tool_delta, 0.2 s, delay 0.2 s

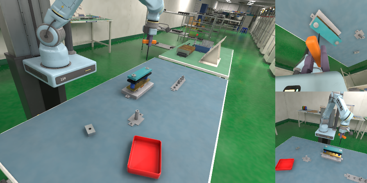R 94 203 868, 2 100 0, 36 0 -93, 17. Base. Camera 486, 7 52 85, 99 -13 0

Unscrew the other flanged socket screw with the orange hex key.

R518486534500501544484 B500500500
